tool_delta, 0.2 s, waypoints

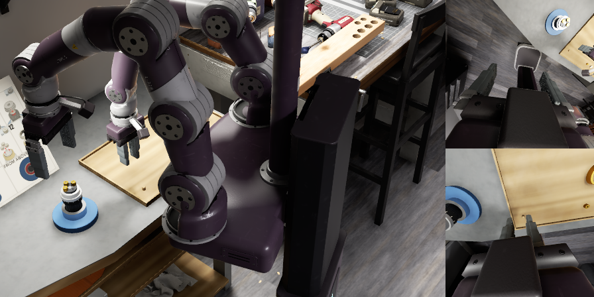R -266 1198 1402, 0 100 -1, 65 1 76, 27. L -355 910 1067, 0 100 0, 36 0 93, 94. Base. Camera 1309, -1 64 77, 100 1 0

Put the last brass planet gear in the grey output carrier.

R491552515499500500500 L500500500500500500500 B500500500
